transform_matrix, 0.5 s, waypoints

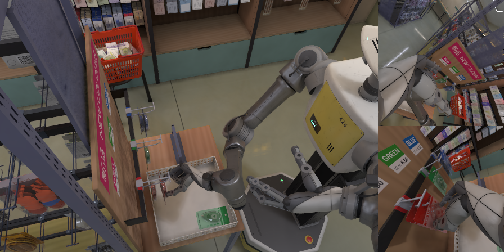R 699 21 322, 90 14 -41, 6 -98 -21, 27, tips 13 19 134, 16 74 135, 7 49 67, -11 47 60. L 457 183 672, 23 -96 -18, -88 -28 38, 104, tips 9 10 133, 25 -112 135, 6 -113 135, -11 -113 131. Camera 712 420 1252, -13 -55 -82, -97 24 0
right matrix: 0.429 0.056 0.902 0.699 -0.169 -0.975 0.141 0.021 0.887 -0.213 -0.409 0.322; gripper: 0.027; thumb: 0.013 0.019 0.134; index: 0.016 0.074 0.135; middle: 0.007 0.049 0.067; ring: -0.011 0.047 0.060
left matrix: 0.411 -0.883 0.225 0.457 -0.079 -0.280 -0.957 0.183 0.908 0.375 -0.185 0.672; gripper: 0.104; thumb: 0.009 0.010 0.133; index: 0.025 -0.112 0.135; middle: 0.006 -0.113 0.135; ring: -0.011 -0.113 0.131

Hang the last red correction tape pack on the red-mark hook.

right matrix: 0.381 0.004 0.925 0.715 -0.178 -0.981 0.077 0.021 0.907 -0.194 -0.373 0.317; gripper: 0.011; thumb: 0.010 0.032 0.132; index: 0.018 0.063 0.132; middle: 0.007 0.049 0.068; ring: -0.011 0.046 0.061
left matrix: 0.410 -0.884 0.225 0.457 -0.080 -0.280 -0.957 0.184 0.908 0.375 -0.185 0.672
